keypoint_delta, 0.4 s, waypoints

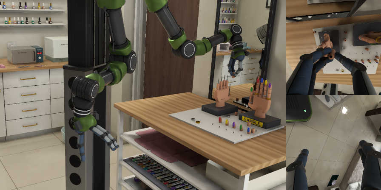R -140 534 1144, 46 87 -19, 80 -50 -33, 126, tips 0 -75 146, 12 74 147, -12 74 147. L 538 390 1942, -5 99 10, 42 11 -90, 2, tips 0 10 144, 12 -13 146, -12 -6 145. Base. Camera 637, 1 27 96, 100 -4 0

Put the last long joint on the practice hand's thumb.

R500500500 L500528560499499503503499495t500487494i500513495m500507497 B500500500
